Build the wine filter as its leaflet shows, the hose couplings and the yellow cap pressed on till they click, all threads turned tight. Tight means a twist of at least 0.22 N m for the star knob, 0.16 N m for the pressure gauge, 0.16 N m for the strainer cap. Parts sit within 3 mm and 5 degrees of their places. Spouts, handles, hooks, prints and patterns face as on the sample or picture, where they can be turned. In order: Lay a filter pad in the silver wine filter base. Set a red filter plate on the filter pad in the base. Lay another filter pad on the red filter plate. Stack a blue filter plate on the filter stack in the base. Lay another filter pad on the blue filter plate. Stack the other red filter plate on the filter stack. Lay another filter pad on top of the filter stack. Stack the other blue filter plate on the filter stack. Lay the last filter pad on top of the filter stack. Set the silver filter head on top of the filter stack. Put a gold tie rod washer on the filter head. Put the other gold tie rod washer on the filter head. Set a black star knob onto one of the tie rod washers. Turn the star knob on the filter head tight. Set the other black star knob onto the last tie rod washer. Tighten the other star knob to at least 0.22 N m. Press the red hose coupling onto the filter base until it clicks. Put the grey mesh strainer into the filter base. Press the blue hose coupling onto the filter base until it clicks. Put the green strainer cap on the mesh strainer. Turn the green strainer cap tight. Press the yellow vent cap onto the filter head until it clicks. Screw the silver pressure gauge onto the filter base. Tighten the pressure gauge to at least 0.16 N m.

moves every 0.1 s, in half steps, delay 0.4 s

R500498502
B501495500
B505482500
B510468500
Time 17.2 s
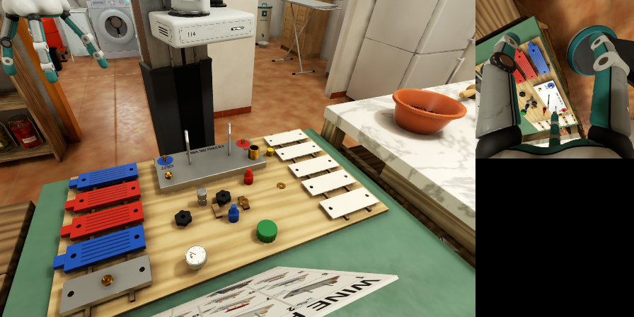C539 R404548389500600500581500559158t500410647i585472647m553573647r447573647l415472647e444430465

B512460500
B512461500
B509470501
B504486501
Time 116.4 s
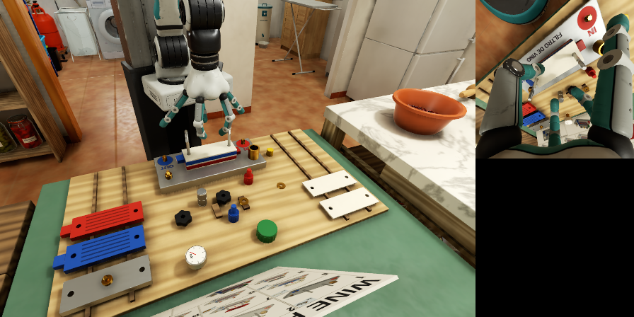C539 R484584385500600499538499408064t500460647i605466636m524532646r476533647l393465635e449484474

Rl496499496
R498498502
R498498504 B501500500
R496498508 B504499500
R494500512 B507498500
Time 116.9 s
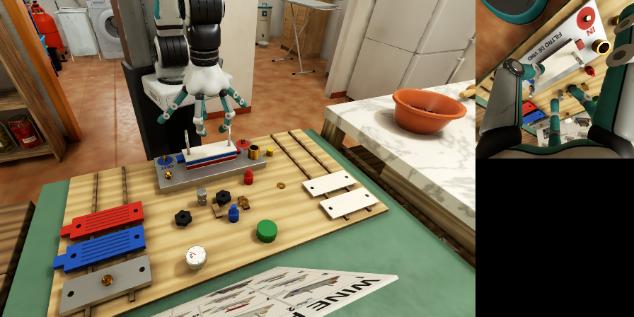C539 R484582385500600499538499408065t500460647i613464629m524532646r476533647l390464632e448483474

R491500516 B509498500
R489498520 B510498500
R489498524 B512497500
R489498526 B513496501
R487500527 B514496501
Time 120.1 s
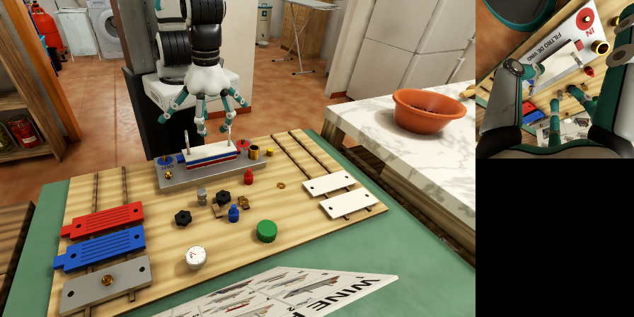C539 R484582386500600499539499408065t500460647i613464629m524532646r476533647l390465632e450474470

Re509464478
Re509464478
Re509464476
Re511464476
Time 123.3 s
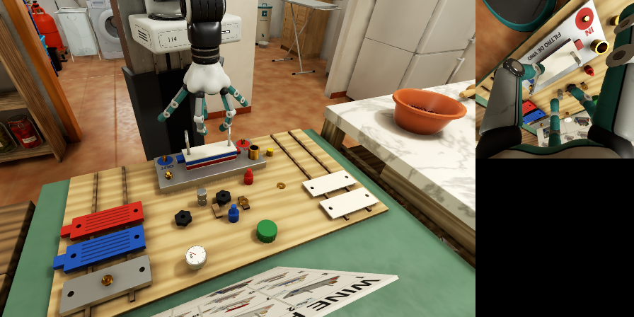C539 R484581385500600500537500407065t500460647i613464629m524532646r476533647l390465632e463434439

R450506456500582498500
R450514456500584500500
R450518454500582500500
R450522456500582500500
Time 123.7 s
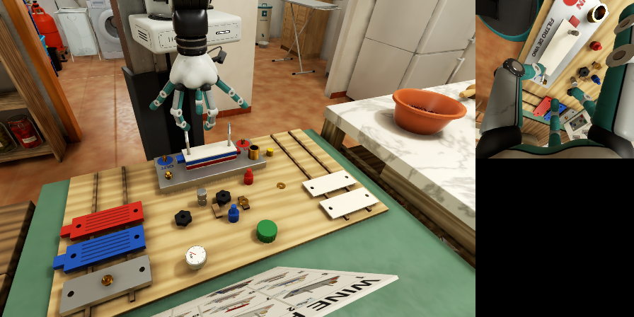C539 R477576379500600499496499400065t500460647i613464629m524532646r476533647l390465632e459433440

R450524456500584500500
R450526456500584500500
R448526456500584502500
R448528456498584502500
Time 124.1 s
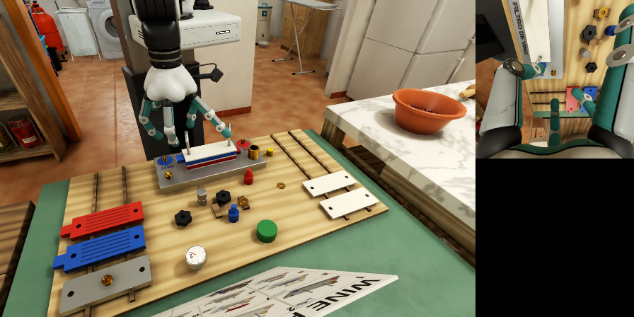C539 R466579369501600500438501422065t500460647i613464629m524532646r476533647l390465632e455437433

R450530456498584500500
R452532458500584500500
R452534456500584500500
R450534456498582500500
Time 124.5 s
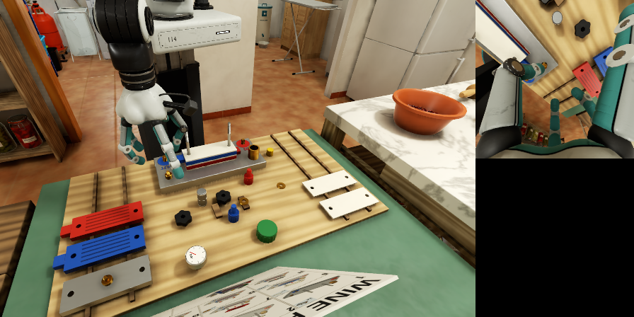C539 R455585358500600500403500475065t500460647i613464629m524532646r476533647l390465632e451443423

R450534456498582500500
R452534458500580502500
R456534462500576502500
R465530469498564500500
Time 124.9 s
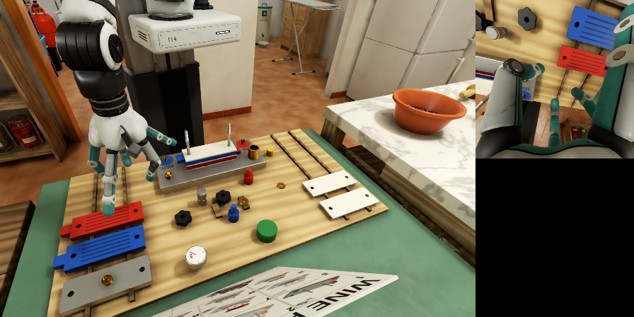C539 R444593348501600500408500539065t500460647i613464629m524532646r476533647l390465632e446451414

R473522477498548500500
R483512487498528500500
R492506494500514500500
hold
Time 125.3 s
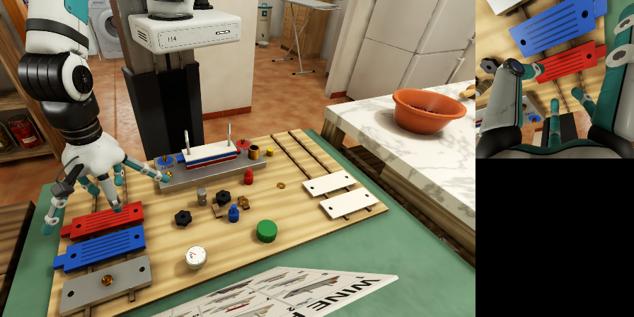C539 R434601339500600501445500583065t500460647i613464629m524532646r476533647l390465632e441461406

hold
hold
hold
hold
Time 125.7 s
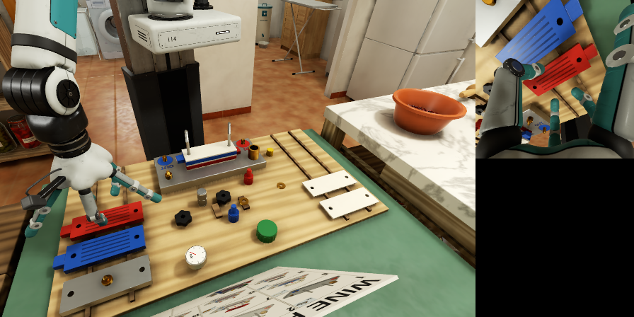C539 R431604336501600501462500593065t500460647i613464629m524532646r476533647l390465632e438465403

R502496504
hold
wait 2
R500508502
R500518504498500502500
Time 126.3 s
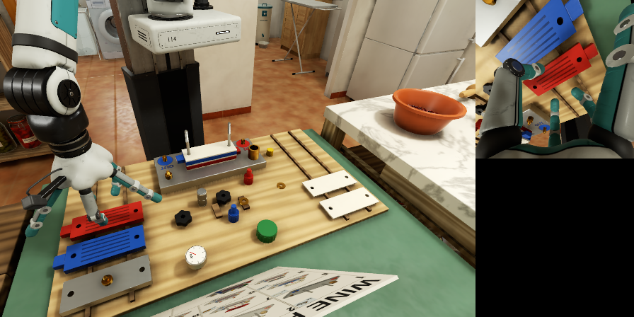C539 R431604336501600500462500593065t500460647i613464629m524532646r476533647l390465632e438465403

R498532504
R498542504
R498538504
R500522502
hold
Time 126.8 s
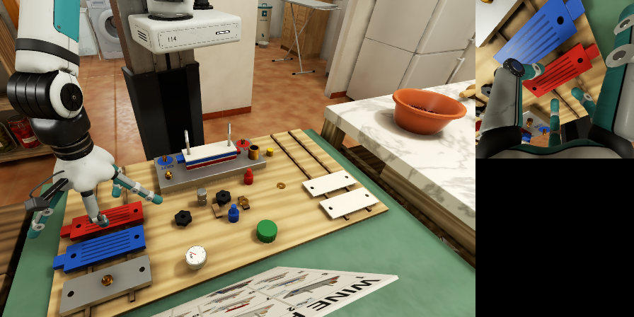C539 R431606336500600500462500593065t500460647i613464629m524532646r476533647l390465632e439466403

hold
R500498502
hold
Rt500502500m499499500r501498500l497499497
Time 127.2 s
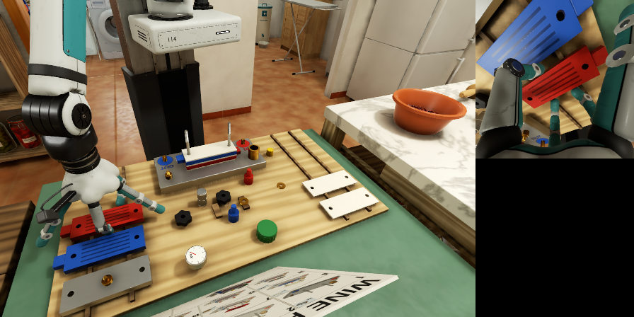C539 R431614337500600500462500593064t500460647i613464629m524532646r476533647l390465632e438472400

Rt500505500m497496500r503495500
Rt500505500
Rt500505500m497496500r503495500
Rt500505498i499500501m498497499r503496498l498499498
Rt500513494i495501504m494491496r507490495l501500500
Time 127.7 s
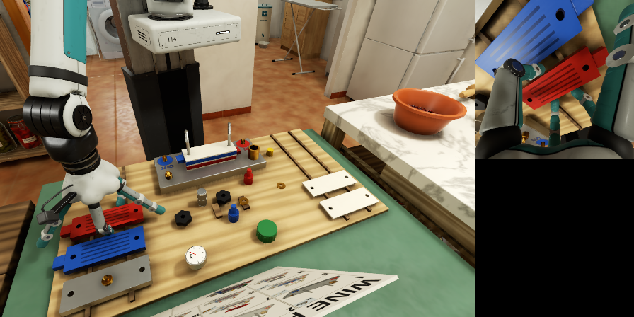C539 R431614336500600500462500593062t500461647i613464629m523532646r477532647l390465632e438472400

Rt500521490i494502505m490485493r511485492l504501503
Rt500522490i494502505m489484492r511484492l506502505
R500496502i494502505m490484493r509483493l505501504
R500492502i494502505m491484493l503501502
R500484502i494502504
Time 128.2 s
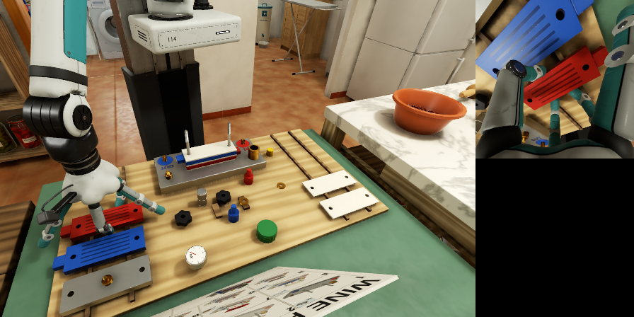C539 R431614336500600500462500593055t500464646i610464631m521529646r480529646l391465633e438472400

R502468504500496500500i494502504m492484494r508483493l501500501
R506452508500488500500i493502504l504501502
R521438523500464500500i493502504m493484494r507482493
R537432537500438500500t500522491i493502504m493484493l503501502
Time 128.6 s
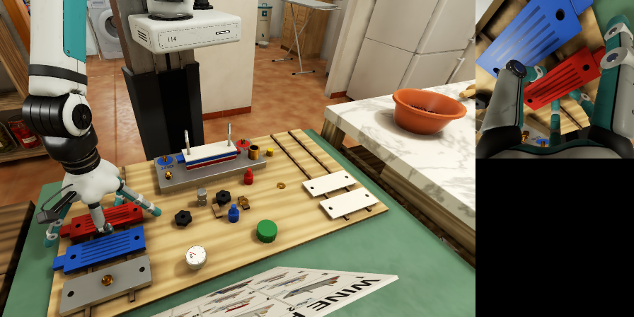C539 R431614336500600500462500593054t500465646i603467637m519529646r481529646l399467639e438471400

R546436546500424500500i493502503l504502502
R550444550500416500500
R550450550500414500500
R550456548500414500500t500522490i499500501m494484493r507483493l504501502
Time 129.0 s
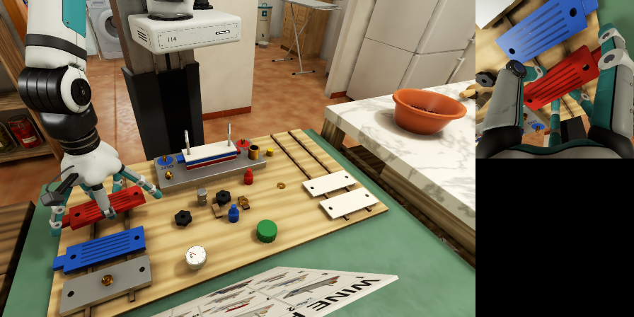C539 R434603339500600499444500583054t500465646i595469642m519529646r481529646l403468641e440464404

R550460548500412500500
R550462548500412500500
R550466548500414500500
R550468548500414500500m495483494r506482493l502500500
